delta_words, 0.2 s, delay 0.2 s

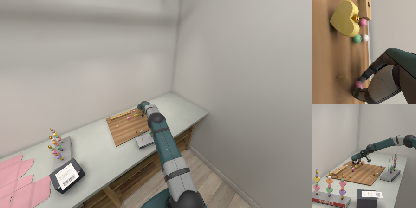R -131 693 889, 33 79 52, -84 0 55, 6, tips 15 31 124, 16 59 126, 6 44 68. Base. Camera 717, 0 57 82, 100 0 0

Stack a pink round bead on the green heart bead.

R right 9 up 43 near 38 tipaway 0 close 6t501506498i501494498m500501499 B500500500
